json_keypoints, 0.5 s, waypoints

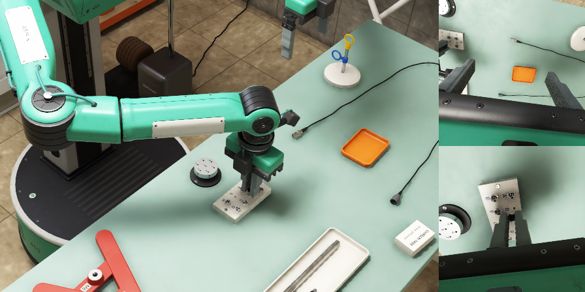R 671 -148 48, 0 -1 -100, 100 1 0, 11. L 611 71 271, 0 0 -100, 0 100 0, 110. Camera 1256 -954 1150, -45 54 -71, 74 67 4
{"right": {"points": [670.8, -147.2, 167.8, 656.0, -148.1, 47.8, 686.6, -147.9, 47.9]}, "left": {"points": [611.1, 70.8, 390.5, 610.9, 136.0, 270.6, 610.8, 6.0, 270.4]}}

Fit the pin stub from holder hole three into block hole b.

{"right": {"points": [673.8, -142.4, 162.3, 664.9, -143.2, 42.2, 684.9, -143.2, 42.4]}, "left": {"points": [610.8, 70.7, 390.5, 610.7, 135.9, 270.6, 610.7, 5.9, 270.5]}}
